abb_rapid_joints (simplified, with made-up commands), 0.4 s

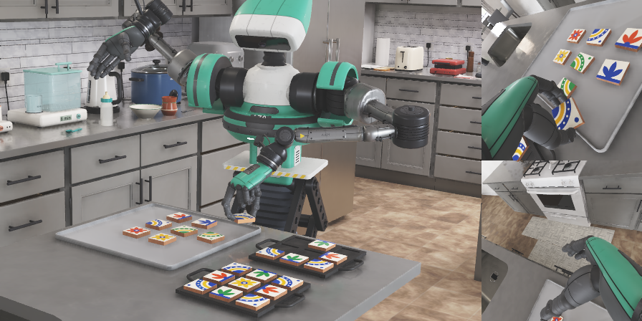R joints 21 122 20 129 -88 83 -24, 415 -318 420, 77 23 -59, 4 -95 -31, 96, tips 15 -12 123, 21 106 124, 4 106 125, -13 107 122, -28 104 102. L joints 79 58 -89 124 58 -52 34, 432 85 64, 1 -1 -100, -77 64 -2, 46, tips 15 -17 124, 24 -77 126, 6 -77 125, -10 -42 56, -22 -42 51. Torso joints 324. Base. Camera 2230 836 632, -90 -38 -21, -39 92 3
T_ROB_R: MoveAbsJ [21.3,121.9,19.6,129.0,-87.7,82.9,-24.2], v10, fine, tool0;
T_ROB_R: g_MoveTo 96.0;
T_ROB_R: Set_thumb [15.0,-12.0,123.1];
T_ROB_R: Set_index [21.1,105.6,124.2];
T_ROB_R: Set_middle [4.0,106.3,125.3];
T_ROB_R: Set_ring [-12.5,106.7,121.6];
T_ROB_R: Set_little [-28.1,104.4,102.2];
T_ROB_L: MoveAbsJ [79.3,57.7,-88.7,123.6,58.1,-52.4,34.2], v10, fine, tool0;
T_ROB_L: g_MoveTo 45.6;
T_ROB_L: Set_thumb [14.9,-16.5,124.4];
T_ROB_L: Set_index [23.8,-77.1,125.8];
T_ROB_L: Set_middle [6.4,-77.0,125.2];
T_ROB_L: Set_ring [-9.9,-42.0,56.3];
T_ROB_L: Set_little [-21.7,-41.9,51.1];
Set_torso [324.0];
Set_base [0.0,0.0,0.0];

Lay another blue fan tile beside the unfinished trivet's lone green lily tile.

T_ROB_R: MoveAbsJ [21.2,121.9,19.5,129.0,-87.8,82.9,-24.1], v10, fine, tool0;
T_ROB_L: MoveAbsJ [75.6,75.0,-86.9,130.0,50.8,-53.8,46.9], v300, fine, tool0;
T_ROB_L: g_MoveTo 30.8;
T_ROB_L: Set_thumb [15.2,-27.7,123.3];
T_ROB_L: Set_index [23.4,-71.5,125.2];
T_ROB_L: Set_middle [6.3,-71.1,124.0];
T_ROB_L: Set_ring [-10.4,-41.5,56.8];
T_ROB_L: Set_little [-21.1,-41.0,51.7];
Set_base [-0.1,-0.2,0.0];
